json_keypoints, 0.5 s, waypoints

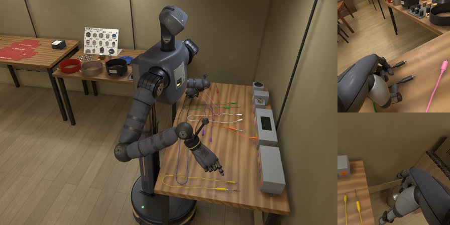R 440 -350 1143, 14 31 -94, 91 -42 0, 72, tips 15 -12 123, 15 106 124, 6 44 74, -10 40 66, -22 39 59. L 11 502 879, -6 34 -94, 98 17 0, 12, tips 17 -28 106, 17 -66 108, 7 -43 74, -10 -41 66, -22 -39 60. Base. Camera 622 -1138 2032, -36 71 -60, 90 44 -1
{"right": {"points": [423.2, -387.7, 1256.0, 398.5, -331.2, 1143.3, 481.8, -369.8, 1143.1], "thumb": [15.1, -12.3, 123.0], "index": [15.3, 105.5, 123.8], "middle": [6.0, 43.5, 74.2], "ring": [-9.8, 40.0, 66.1], "little": [-21.6, 38.7, 59.4]}, "left": {"points": [18.6, 461.5, 992.1, 27.2, 504.5, 879.2, -4.4, 498.9, 879.3], "thumb": [17.2, -27.7, 106.1], "index": [17.5, -66.2, 107.7], "middle": [6.6, -43.4, 73.7], "ring": [-10.0, -40.6, 66.3], "little": [-21.6, -39.3, 59.6]}, "base": [0.0, 0.0, 0.000]}

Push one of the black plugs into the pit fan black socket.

{"right": {"points": [423.2, -387.7, 1256.1, 398.7, -331.3, 1143.4, 481.8, -369.8, 1143.2], "thumb": [14.9, -12.0, 123.1], "index": [15.6, 105.6, 124.2], "middle": [6.0, 43.5, 74.1], "ring": [-9.8, 40.1, 66.0], "little": [-21.5, 38.6, 59.3]}, "left": {"points": [15.5, 478.6, 980.5, 24.6, 521.9, 867.8, -7.6, 516.1, 867.7], "thumb": [17.3, -28.0, 105.9], "index": [17.5, -66.1, 107.7], "middle": [6.6, -43.4, 73.9], "little": [-21.3, -39.1, 59.0]}}
